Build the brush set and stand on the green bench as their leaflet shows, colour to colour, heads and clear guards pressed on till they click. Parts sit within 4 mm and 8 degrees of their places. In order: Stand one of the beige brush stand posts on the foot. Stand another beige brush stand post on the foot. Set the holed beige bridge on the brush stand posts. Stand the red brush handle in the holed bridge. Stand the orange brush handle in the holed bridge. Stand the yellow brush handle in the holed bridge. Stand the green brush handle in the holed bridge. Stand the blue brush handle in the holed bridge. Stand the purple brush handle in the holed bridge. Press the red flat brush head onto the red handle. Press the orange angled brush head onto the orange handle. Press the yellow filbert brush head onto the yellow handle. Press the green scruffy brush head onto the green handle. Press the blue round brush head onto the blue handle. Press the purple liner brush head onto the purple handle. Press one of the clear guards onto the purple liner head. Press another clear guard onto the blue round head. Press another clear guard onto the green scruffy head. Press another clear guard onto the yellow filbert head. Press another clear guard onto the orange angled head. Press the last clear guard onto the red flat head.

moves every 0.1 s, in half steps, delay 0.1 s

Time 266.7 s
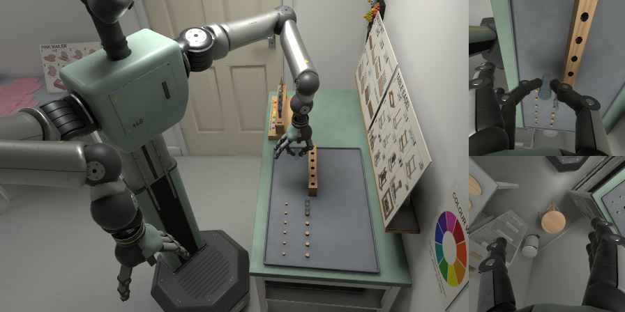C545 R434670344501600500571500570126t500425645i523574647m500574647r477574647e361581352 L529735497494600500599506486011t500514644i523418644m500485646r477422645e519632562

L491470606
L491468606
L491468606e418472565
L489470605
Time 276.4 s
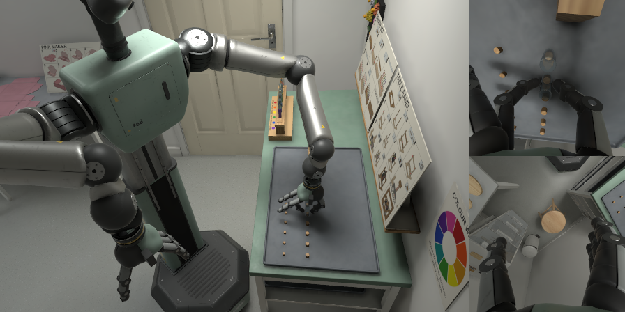C545 R434670343501600500571500570126t500425645i523574647m500574647r477574647e361581352 L534768447493600501599507486017t500517645i523397629m500483646r477398629e533657509

Lt500499500m500501500
Lt500492497i500502502m500514495r500502502
Lt500483492i500505504m500527487r500505504
Lt500476487i500506505m500535479r500506505
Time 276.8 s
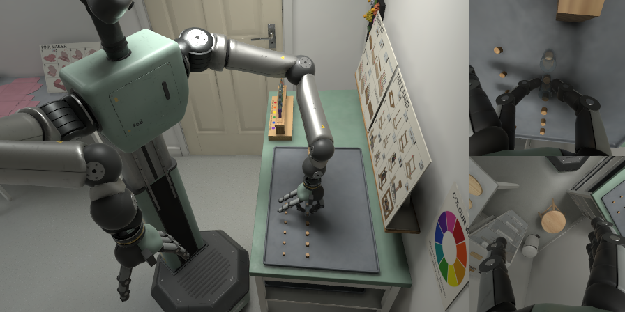C545 R434670343501600500571500570126t500425645i523574647m500574647r477574647e361581352 L534767447494600501599507486012t500515645i523399631m500485646r477400631e533657509

Li500506505m500533480r500506505
Lt500476488i500506505m500534480r500506505
L498496500i500506505r500507505
L498482502i500507505r500507504
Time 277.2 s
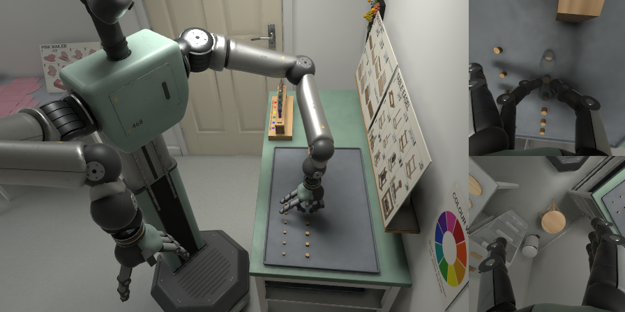C545 R434670343501600500571500570126t500425645i523574647m500574647r477574647e361581352 L534767447494600501599507486011t500514644i523406637m500486646r477407637e533657509

L498462504i500504503r500507504
L496436520r500507504
L495418540i500501501r500507504
L494426568r500507504e504452571
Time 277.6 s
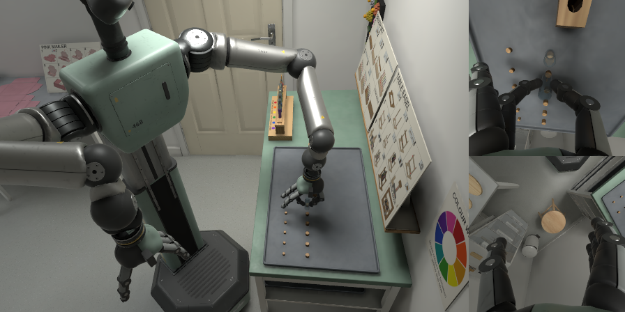C545 R434671343501600500571500570126t500425645i523574647m500574647r477574647e361581352 L534755451494600500599506486011t500514644i523410640m500486646r477416642e534650517

L492444590r500506503
L491458604
L491466606
L491470606
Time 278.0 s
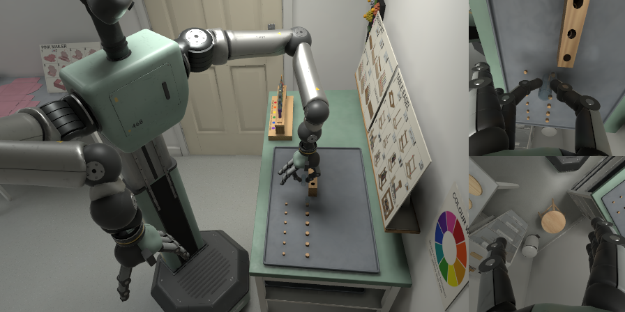C545 R434670344501600500571500570126t500425645i523574647m500574647r477574647e361581352 L532745472494600500599506486011t500514644i523411640m500486646r477421645e531642538

L491470608
L491468608
L489468605500500500500
L489468605
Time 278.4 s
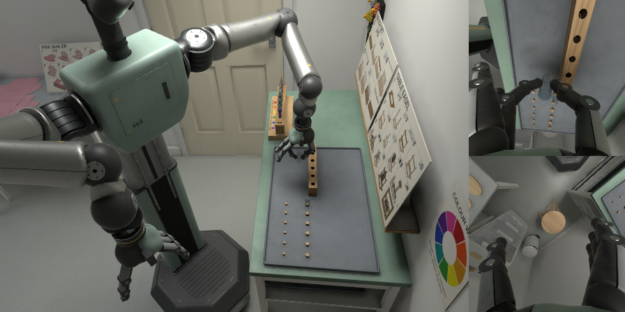C545 R434670344501600500571500570126t500425645i523574647m500574647r477574647e361581352 L531738496494600500599506486011t500514644i523411640m500486646r477421645e520633560

L491468608
L491470606
L491470606
L489468605e421464559
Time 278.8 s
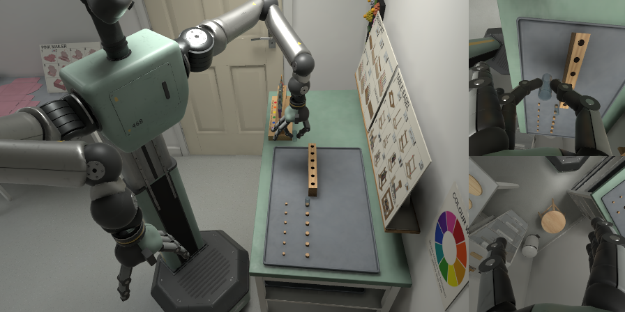C545 R434670344501600500571500570126t500425645i523574647m500574647r477574647e361581352 L529731519494600500599506486011t500514644i523411640m500486646r477421645e504624576

L489468605e419470551
L489468605e420470543
L489468607e421470535
L491468606e427470528
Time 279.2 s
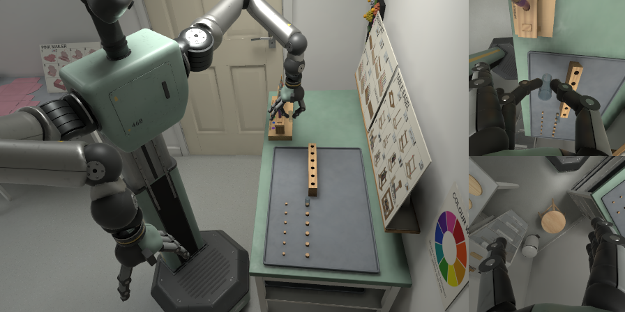C545 R434670344501600500571500570126t500425645i523574647m500574647r477574647e361581352 L528725543494600500599506486011t500514644i523411640m500486646r477421645e485617587

L491468604e434472520
L489468605e438472515
L489470607e443474511
L491472608502500498500e453476506
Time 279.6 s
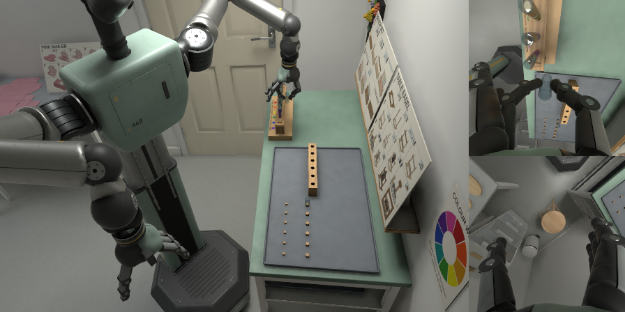C545 R434670344501600500571500570126t500425645i523574647m500574647r477574647e362581352 L526718566494600500599506486011t500514644i523411640m500486646r477421645e471611591

L491476608e462478503
L489480607e470482501
L489486607e480486500
L489496605e492492499
